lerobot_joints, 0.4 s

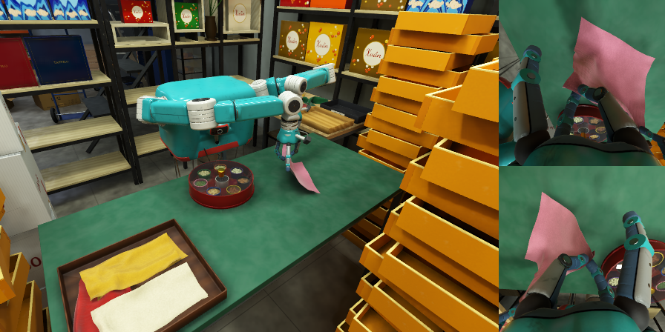R joints 109 13 -73 60 -80 90 24, 489 83 156, 5 7 -100, -69 -72 -9, 0, tips 0 5 119, 75 0 122, 0 17 120, -76 0 122. L joints 102 72 -72 127 -68 89 118, 354 215 168, 0 0 -100, 76 65 0, 0, tips 0 1 123, 75 0 122, 0 -8 127, -75 0 122. Torso joints 316. Base. Camera 1097 -560 648, -68 52 -52, 59 81 4
{"right_j1.pos": 109.3, "right_j2.pos": 12.7, "right_j3.pos": -73.1, "right_j4.pos": 60.2, "right_j5.pos": -80.3, "right_j6.pos": 89.8, "right_j7.pos": 24.4, "right_grip.pos": 0, "right_thumb_x.pos": 0.0, "right_thumb_y.pos": 4.6, "right_thumb_z.pos": 119.0, "right_index_x.pos": 75.4, "right_index_y.pos": 0.0, "right_index_z.pos": 121.8, "right_middle_x.pos": 0.0, "right_middle_y.pos": 16.5, "right_middle_z.pos": 120.1, "right_ring_x.pos": -75.6, "right_ring_y.pos": 0.0, "right_ring_z.pos": 122.0, "left_j1.pos": 102.0, "left_j2.pos": 72.3, "left_j3.pos": -72.3, "left_j4.pos": 127.4, "left_j5.pos": -67.9, "left_j6.pos": 89.4, "left_j7.pos": 118.0, "left_grip.pos": 0, "left_thumb_x.pos": 0.0, "left_thumb_y.pos": 0.9, "left_thumb_z.pos": 122.8, "left_index_x.pos": 75.2, "left_index_y.pos": 0.0, "left_index_z.pos": 122.2, "left_middle_x.pos": 0.0, "left_middle_y.pos": -8.5, "left_middle_z.pos": 127.4, "left_ring_x.pos": -75.2, "left_ring_y.pos": 0.0, "left_ring_z.pos": 121.8, "t1.pos": 316.3, "forward.pos": 0.0, "left.pos": 0.0, "turn_left.pos": 0.0}

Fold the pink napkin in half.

{"right_j1.pos": 110.7, "right_j2.pos": 15.0, "right_j3.pos": -71.8, "right_j4.pos": 62.6, "right_j5.pos": -78.8, "right_j6.pos": 90.7, "right_j7.pos": 32.7, "right_grip.pos": 0, "right_thumb_x.pos": 0.0, "right_thumb_y.pos": 22.9, "right_thumb_z.pos": 102.9, "right_index_x.pos": 75.1, "right_index_y.pos": 0.0, "right_index_z.pos": 122.0, "right_middle_x.pos": 0.0, "right_middle_y.pos": -11.5, "right_middle_z.pos": 100.4, "right_ring_x.pos": -75.6, "right_ring_y.pos": 0.0, "right_ring_z.pos": 122.0, "left_j1.pos": 102.5, "left_j2.pos": 73.9, "left_j3.pos": -70.3, "left_j4.pos": 123.2, "left_j5.pos": -66.2, "left_j6.pos": 93.2, "left_j7.pos": 106.9, "left_grip.pos": 0, "left_thumb_x.pos": 0.0, "left_thumb_y.pos": -25.7, "left_thumb_z.pos": 100.5, "left_index_x.pos": 76.1, "left_index_y.pos": 0.0, "left_index_z.pos": 121.8, "left_middle_x.pos": 0.0, "left_middle_y.pos": 36.5, "left_middle_z.pos": 84.5, "left_ring_x.pos": -75.6, "left_ring_y.pos": 0.0, "left_ring_z.pos": 121.6, "t1.pos": 316.4, "forward.pos": 0.2, "left.pos": 0.0, "turn_left.pos": 0.0}
